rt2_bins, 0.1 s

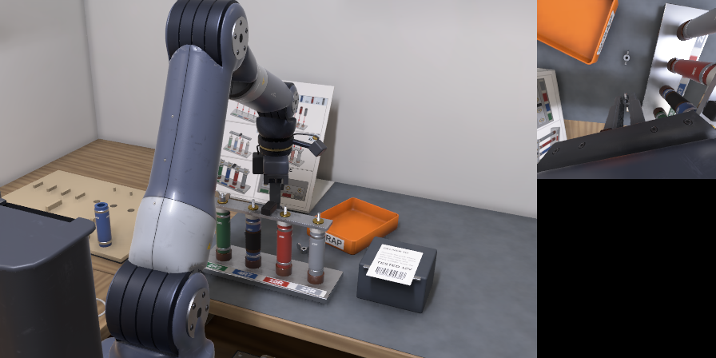R 524 30 96, 0 0 -100, -91 -41 0, 13. Camera -504 -400 652, 84 36 -41, 40 -92 1

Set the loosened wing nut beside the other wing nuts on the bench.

0 130 128 115 128 127 104 255
